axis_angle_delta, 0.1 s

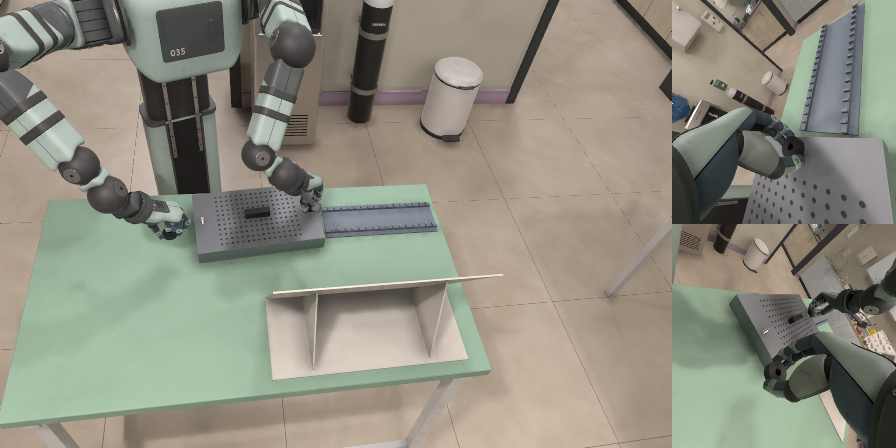R 428 -183 98, 1 0 -100, -3 100 0, 22, tips 13 21 105, 20 55 106, 5 56 105, -8 36 47. L 450 151 60, 1 2 -100, 51 -86 -1, 23, tips 13 -21 104, 20 -56 105, 6 -56 105, -8 -36 47. Base. Camera 1203 -308 1048, -52 38 -77, 48 87 11

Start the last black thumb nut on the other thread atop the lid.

right position: -1.4 2.9 0.0; rotation: 0.01 0.01 1.00 9.5; gripper: 0.7; thumb: 0.2 1.7 -0.4; index: -0.2 -1.0 -0.2; middle: 0.0 -0.6 -0.2; ring: 0.0 0.0 0.0
left position: 0.0 0.0 -0.1; gripper: 0.8; thumb: 0.1 -1.8 -0.5; index: -0.1 0.9 -0.2; middle: 0.0 0.7 -0.2; ring: 0.0 0.0 0.1
base: 0.0 0.0 0.0
